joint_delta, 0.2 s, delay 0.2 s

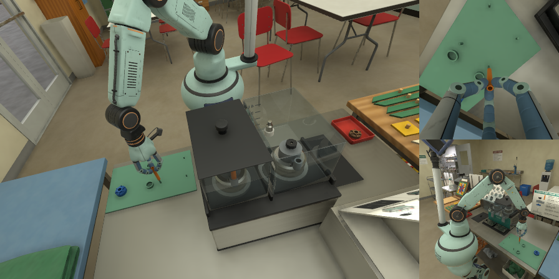R joints 41 38 104 10 32 -62, 350 -333 832, 0 0 -100, 98 21 0, 7, tips 0 -10 146, 11 7 146, -10 6 146. Torso joints 269. Base. Camera 868 -132 1418, -71 5 -70, 21 97 -15

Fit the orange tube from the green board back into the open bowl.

R468385509473603579493t500508496i490495495m509495495 B500500500
